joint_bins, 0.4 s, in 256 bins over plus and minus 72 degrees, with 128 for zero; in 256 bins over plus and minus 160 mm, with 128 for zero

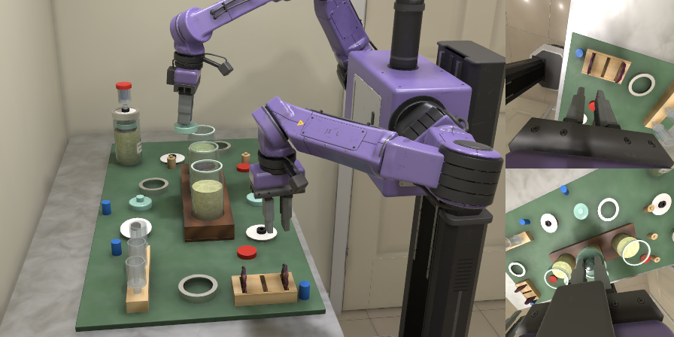R joints 156 -11 17 85 21 -76 53, 537 -80 243, 10 -2 -99, -19 -98 0, 18. L joints 138 77 51 128 -38 -109 -3, 382 284 149, -4 -6 -100, 100 7 -4, 21. Torso joints 678. Base. Camera 584 1337 735, -13 -91 -40, -99 14 1

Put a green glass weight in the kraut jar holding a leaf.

128 128 128 128 128 128 128 34 125 140 123 133 114 128 119 58 128 128 128 128
